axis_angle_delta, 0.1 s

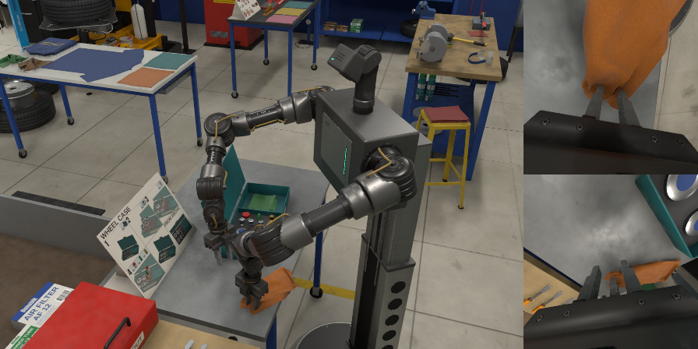R 499 -72 957, -8 15 -98, -87 -49 -1, 36. L 440 69 855, 0 -1 -100, -56 83 -1, 26. Base. Camera 734 1236 2168, -23 -81 -54, -96 29 -2

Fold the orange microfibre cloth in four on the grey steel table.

right position: 0.0 0.0 0.0
left position: -0.2 0.4 -0.2; rotation: 0.94 0.33 -0.04 0.3; gripper: 2.0
base: 0.0 0.0 0.0
